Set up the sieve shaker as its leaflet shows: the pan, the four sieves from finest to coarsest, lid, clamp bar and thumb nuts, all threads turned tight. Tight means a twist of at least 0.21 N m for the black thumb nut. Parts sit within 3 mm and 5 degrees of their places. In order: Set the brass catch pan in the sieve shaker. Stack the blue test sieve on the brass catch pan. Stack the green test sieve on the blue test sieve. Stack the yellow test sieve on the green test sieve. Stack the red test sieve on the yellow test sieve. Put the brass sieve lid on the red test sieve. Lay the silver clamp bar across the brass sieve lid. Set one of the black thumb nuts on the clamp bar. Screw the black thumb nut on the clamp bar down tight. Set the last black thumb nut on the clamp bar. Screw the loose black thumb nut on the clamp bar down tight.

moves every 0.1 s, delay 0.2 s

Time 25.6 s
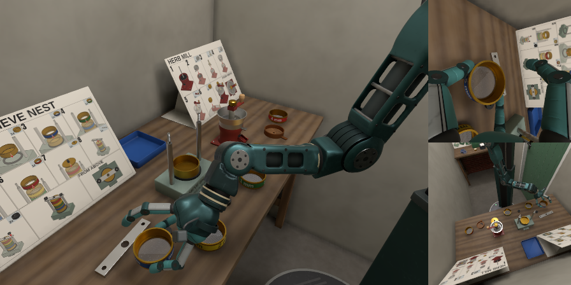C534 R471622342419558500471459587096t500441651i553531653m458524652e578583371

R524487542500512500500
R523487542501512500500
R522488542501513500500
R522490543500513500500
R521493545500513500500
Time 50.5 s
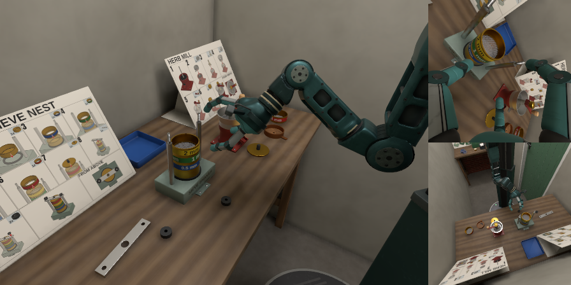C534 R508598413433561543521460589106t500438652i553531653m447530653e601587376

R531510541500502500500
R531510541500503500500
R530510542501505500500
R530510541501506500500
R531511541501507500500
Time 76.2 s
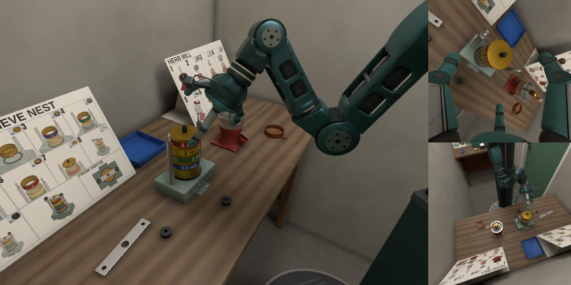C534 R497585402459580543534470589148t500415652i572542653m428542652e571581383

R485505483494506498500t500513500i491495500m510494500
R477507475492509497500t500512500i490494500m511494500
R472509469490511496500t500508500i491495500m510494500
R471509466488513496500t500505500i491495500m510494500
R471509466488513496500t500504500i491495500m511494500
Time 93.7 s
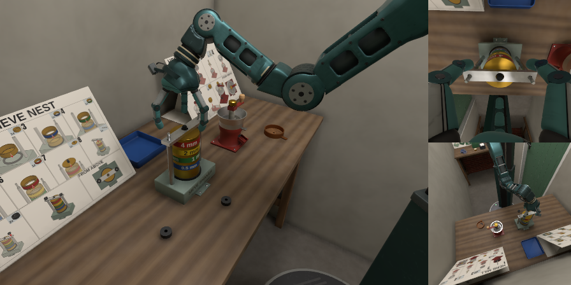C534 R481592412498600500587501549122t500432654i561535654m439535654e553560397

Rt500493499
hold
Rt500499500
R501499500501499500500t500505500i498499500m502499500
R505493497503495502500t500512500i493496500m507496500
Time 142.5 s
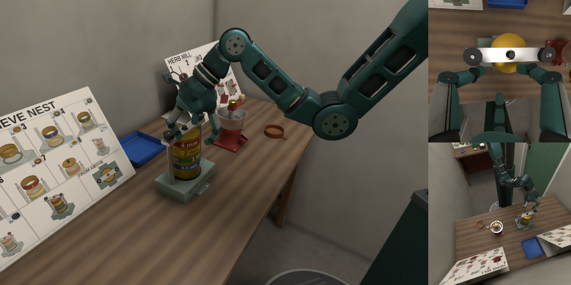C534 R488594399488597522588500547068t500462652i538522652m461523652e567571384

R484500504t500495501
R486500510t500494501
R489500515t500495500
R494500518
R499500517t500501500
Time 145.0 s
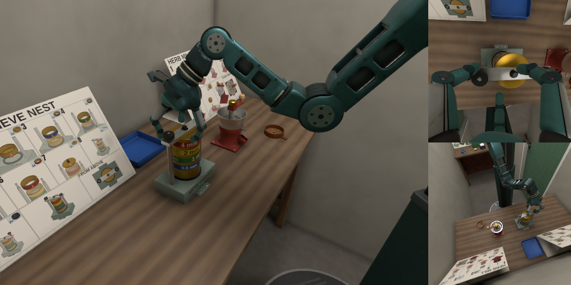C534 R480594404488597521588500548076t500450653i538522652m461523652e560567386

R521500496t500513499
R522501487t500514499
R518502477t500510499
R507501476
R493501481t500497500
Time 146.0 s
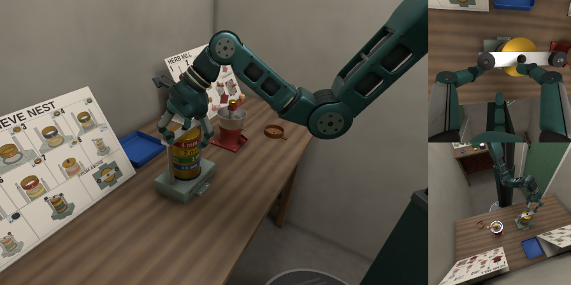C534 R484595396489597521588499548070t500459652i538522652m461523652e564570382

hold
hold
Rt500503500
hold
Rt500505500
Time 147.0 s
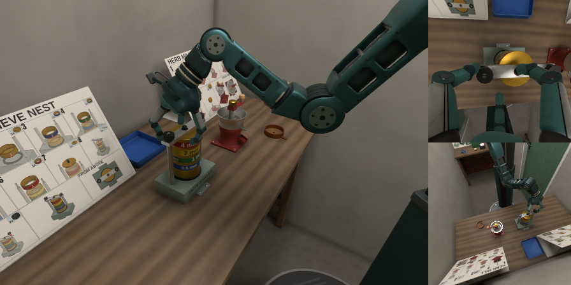C534 R479594401488597521588500548075t500452653i538522652m461523652e560567385

R517500508t500510499
R520501501t500512498
R523501493t500513498
R521501484t500511498
R512500479
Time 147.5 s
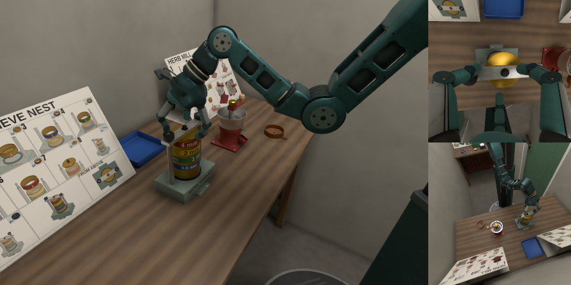C534 R484594407488597522589501546071t500458652i538522652m461523652e563569386

R500500480t500496501
R490502485t500493501
R484501492t500493501
R483500499t500496501
R485499505t500496501
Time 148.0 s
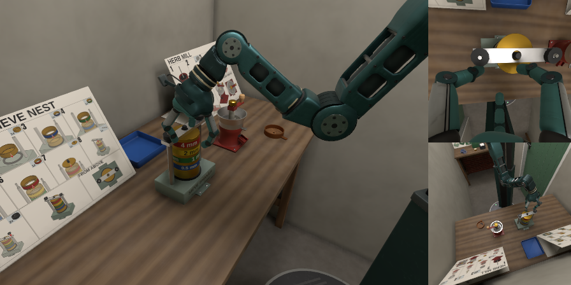C534 R486595397489597522588500547070t500459652i538522652m461523652e566571383

R488499512t500495501
R492500516
R496500516
R501500515t500503500
R505500514t500504500
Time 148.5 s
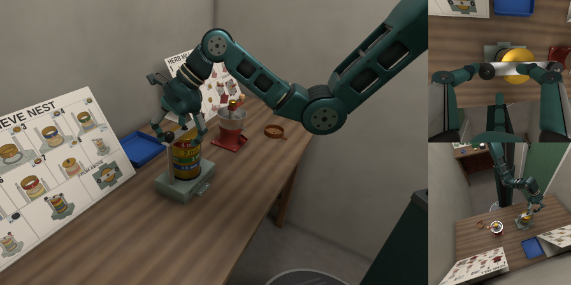C534 R480595400489597521588500548075t500451653i538522652m461523652e561568384

R509500511t500506499
R512500509t500508499
R513499509t500511499
R512498510t500514499
R501499505t500514499
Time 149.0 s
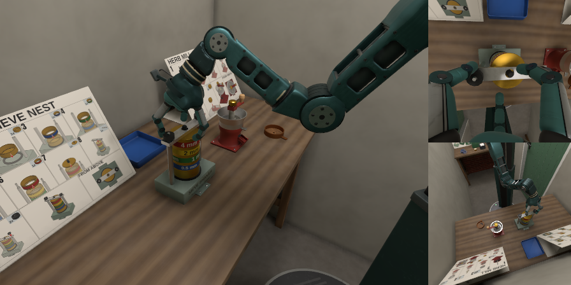C534 R481594406488597522588500547078t500447653i538522652m461523652e561568386

R483501498t500508499
R477502485t500499500
R484502472t500495500
R501501470t500494501
R518499477
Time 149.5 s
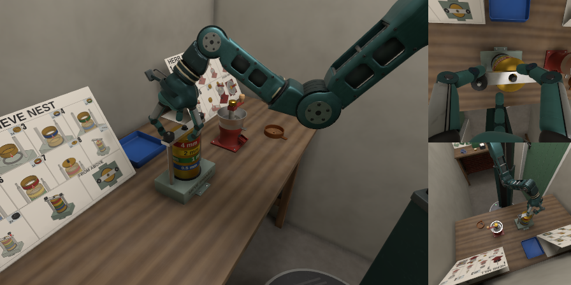C534 R477595403489597521588500547069t500460652i538522652m461523652e558566387

R521498490
R512499504
R500501511
R493501512
R492501513
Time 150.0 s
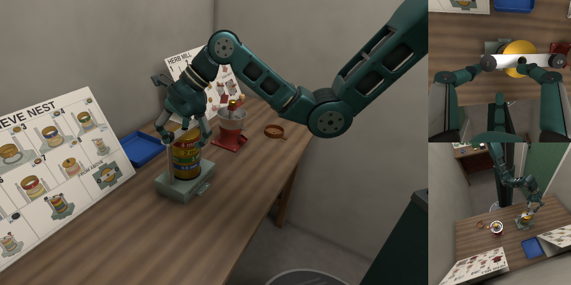C534 R483594397488597521588500548073t500455653i538522652m461523652e563569383

R495501515t500503499
R500500516t500504499
R504500516t500506499
R508500513t500508499
R512500510t500510499
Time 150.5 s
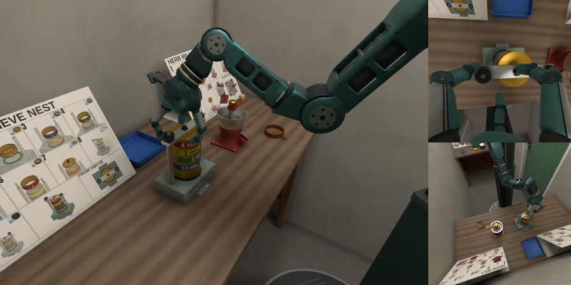C534 R480594402488597521588500548076t500449653i538522652m461523652e560567385

R512500506t500512499
R510501502t500514498
Rt500513498
hold
Rt500502500
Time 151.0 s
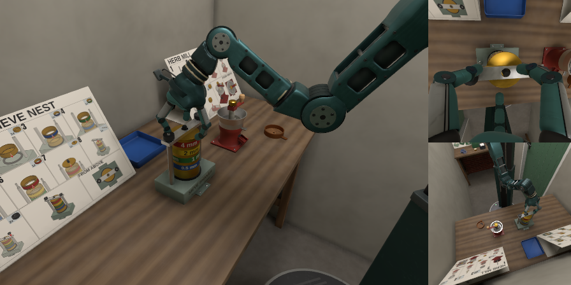C534 R483595406488597521589500547070t500458652i538522652m461523652e562568387

Rt500499501
R500500499t500497501
R502499503t500495501
R501499506t500494501
R488500502t500494501
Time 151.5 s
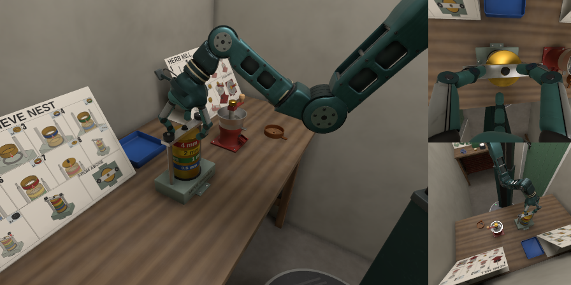C534 R484594406488597521588500547068t500462651i538522652m461523652e563568387

R476502494
R479502480
R491500469
R509499471
R521499481
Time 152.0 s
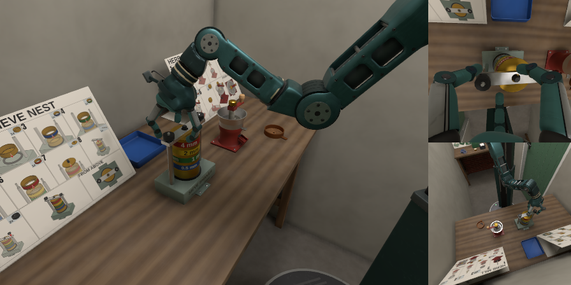C534 R477595402489597521588499547072t500456653i538522652m461523652e558566386

R517500497
R506500508
R497500512
R493500512t500501500
R493500514
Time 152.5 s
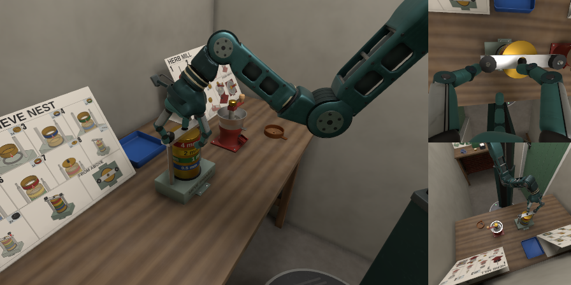C534 R483594397488597521588500548073t500454653i538522652m461523652e563569383

R496500516
R500500519t500504499
R505501517t500507499
R509501513t500509499
R513501510t500512499
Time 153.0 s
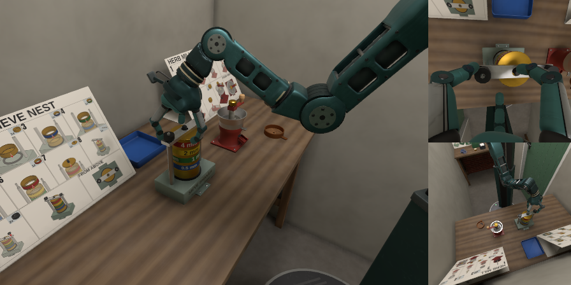C534 R480594402488597521588500548077t500448653i538522652m461523652e560567385

R512500505t500514499
Rt500516498
Rt500519498
Rt500521497
Rt500522497
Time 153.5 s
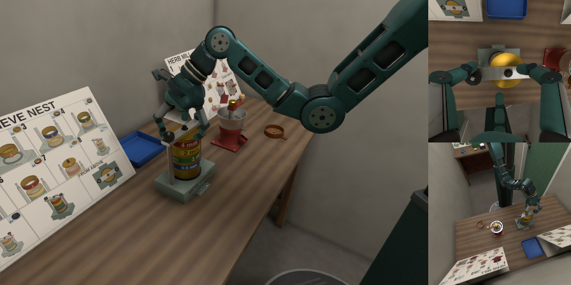C534 R482594405488597521588501547078t500446653i538522652m461523652e562568387

Rt500523497
R508501501t500524496
R508501501500498499500t500510498i498499500m502499500
R508499507499492497500t500501499i493496500m507496500
R507498513497486496500t500499499i490494500m510494500
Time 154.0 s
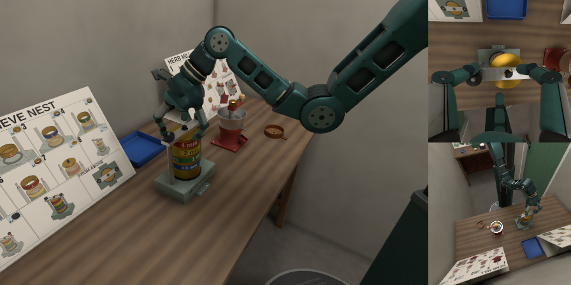C534 R481594406488597522588501547075t500451653i538522652m461523652e562568386

R493498510496483496500t500501500i490494500m510494500
R476500502497482496500t500504500i498499499m502499499
R470500488497483496500t500513499i488493496m512493496
R476500476497483496500t500525495i477486488m523486489
R489501476497483496500t500501500i501500501m499501501
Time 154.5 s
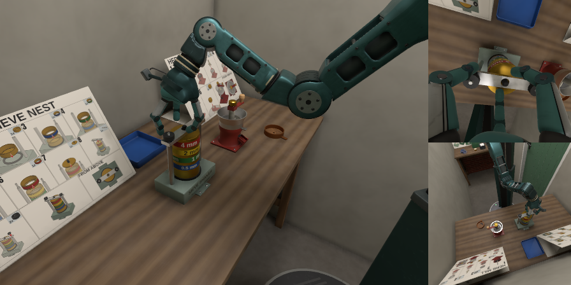C534 R476594408490598515574498568061t500449652i528516652m471517652e555563392

R500500482497483497500t500497502i506504504m495503504
R504500487496483497500t500498503
R504502490496484496500t500511501
R501501494497484496500t500512500
R500501497497484496500t500510497i487493495m513492495
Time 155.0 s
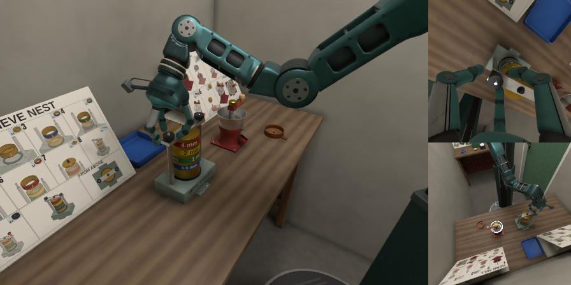C534 R473594398494600506549497587048t500461653i524514652m475514652e546556392

R500500499497484496500t500502500i501500500m500500499
R501500500497484496500t500501500m498501500
R500499501498490498500t500499501m494504502
hold
R500500500499499500500
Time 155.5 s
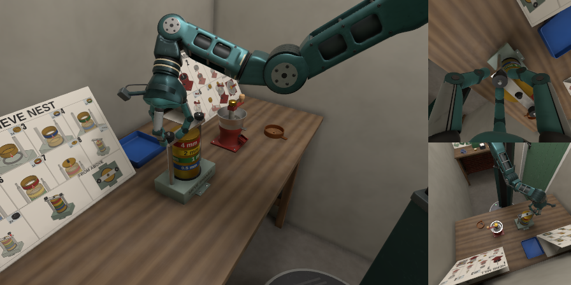C534 R473595396500600501521499598039t500471652i524514652m477513651e540549394

hold
R500500500500500500500
Rt500502500i498499500m502499500
Rt500507500i493496500m507496500
Rt500511500i490494500m511494500
Ri492496500m508495500
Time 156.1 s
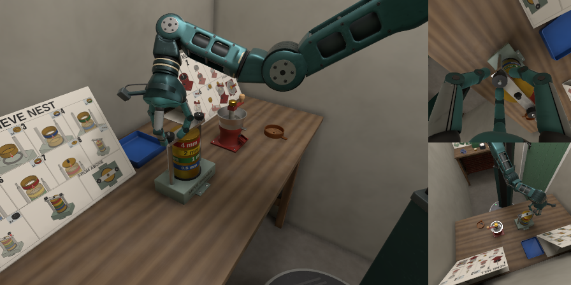C534 R473595396500600500520500598040t500472652i525514652m475514653e539548395

Rt500506498i492495496m509495496
Rt500514493i482490489m519489488
R500501500500502500500t500517490i478487485m524486484
R500500500500516500500t500516491i479488487m522487486
R500499501501531500500t500515492
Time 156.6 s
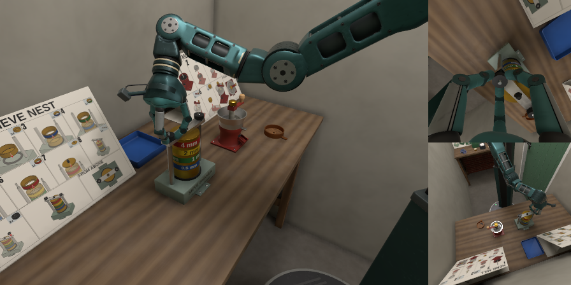C534 R473595396500600500520500598023t500481652i517510651m482510652e539548395

R500499500500539500500t500516492i479488487m524486485
R500499500500541500500t500518490i476486484m526485482
R501499500500542501500t500521488i473485481m530483479
R501499499500542501500t500522488i472484480m531482478
R501499499500542500500t500521488
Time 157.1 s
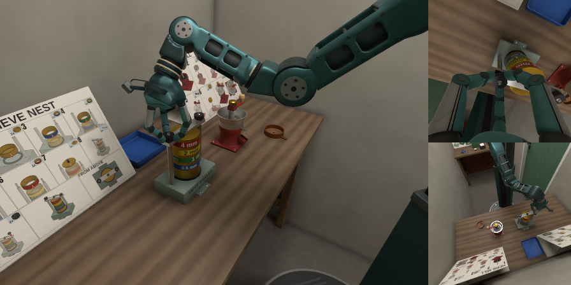C534 R473595397501600500572499569022t500482651i516509651m482510652e545555392

R501499498500541500500m531482478
R501499498501527500500
R500499498501512501500
Ri473485481
hold
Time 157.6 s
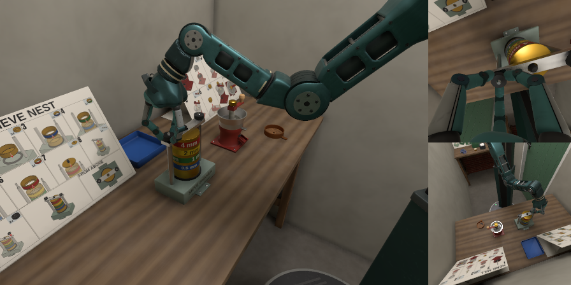C534 R474595397500600500599500517022t500480651i515509651m483510652e551561387

hold
R497498499t500514494i484491491m517490490
Rt500501499i498499499m502499499
Rt500499500i501500500m499500500
R498497499t500499500i501501500m499501500
Rt500498500i501500500m499500500
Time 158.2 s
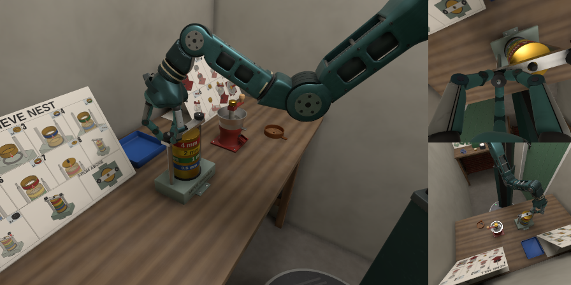C534 R474595397500600500599500515024t500478651i517510651m482510652e551561387

R499498499500500499500t500497500i501500499m499500499
R499498500t500495500i505503499m495503499
R500498500t500495501i506504500m494503500
Ri506504501
Rt500498501i503502501m498501501
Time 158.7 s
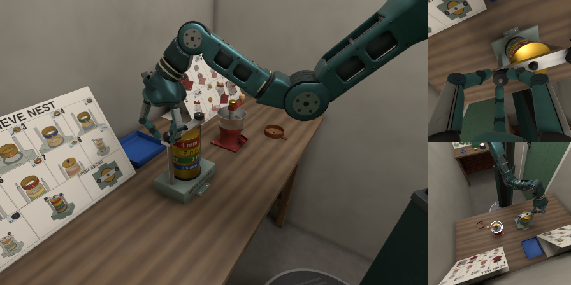C534 R473594396500600500599500515034t500474651i521512651m478513652e551561387

hold
Rt500499500
R501499500t500497500i502501500m498501500
R503490500501500502500t500491500i507504500m493504500
R505481500504499504500t500486500i512507500m488507500
R510482500508498507500t500483500i515508500m485509500
R516487500512497509500t500486500i512507500m487507500
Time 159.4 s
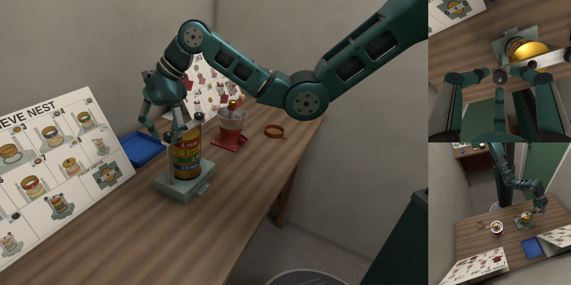C534 R474592396499600501599501515047t500468653i527516652m473516653e551561386

R519492499513497511500t500492500
R519494499514497512500
R520496500514497511500i502501500
R521498500514497511500
R524501499514497511500
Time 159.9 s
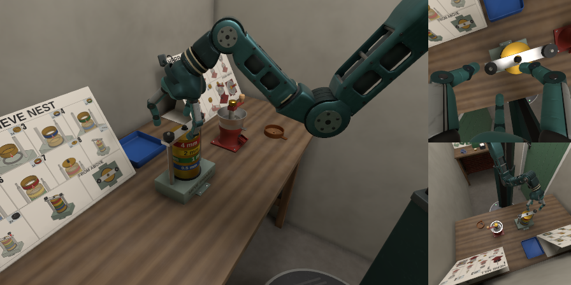C534 R481585397480596520597516521082t500450653i543525652m457525653e564570381

R529504498514497511500
R534508497513497511500
R537511497512497511500
R532510497510498509500
R523508498508499506500
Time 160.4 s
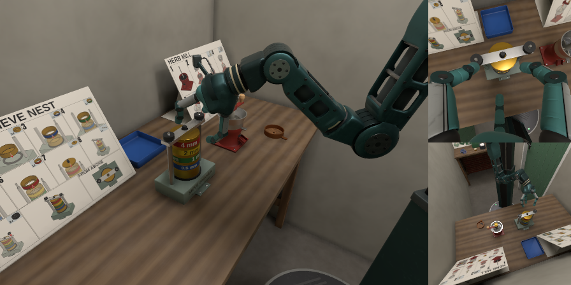C534 R495586397459582540590530532084t500450653i543525652m457525653e591578376

R511505499504499503500
hold
hold
hold
hold
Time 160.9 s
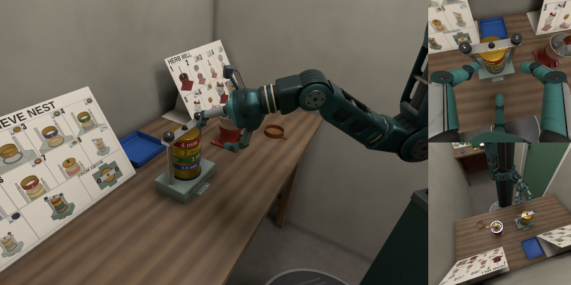C534 R505589397449572548586535538084t500450653i543525652m457525653e610579376

hold
hold
hold
hold
hold
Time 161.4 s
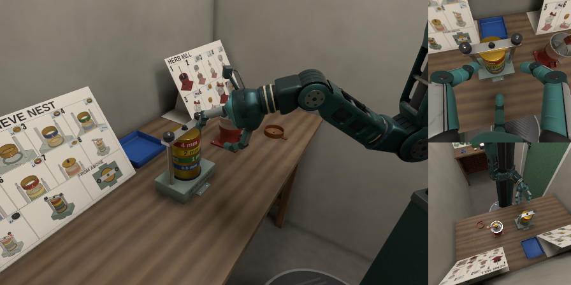C534 R505589397450572548586535538084t500450653i543525652m457525653e610579376

hold
hold
hold
hold
hold
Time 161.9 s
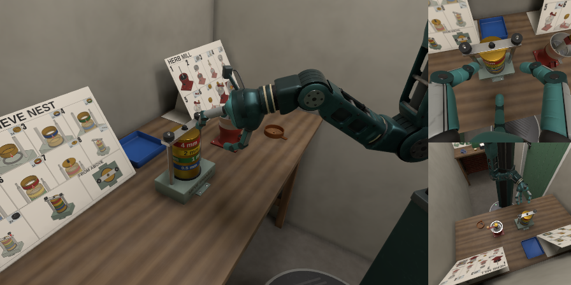C534 R505589397450572548586535538084t500450653i543525652m457525653e610579376

hold
hold
hold
hold
hold
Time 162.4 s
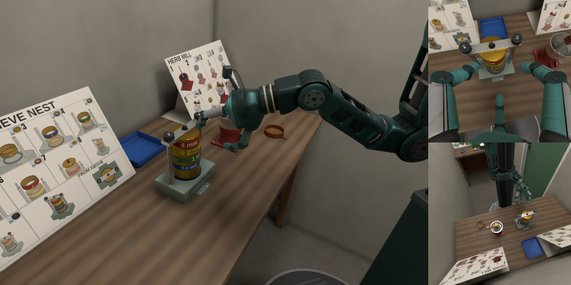C534 R505589397450572548586535538084t500450653i543525652m457525653e610579376

done
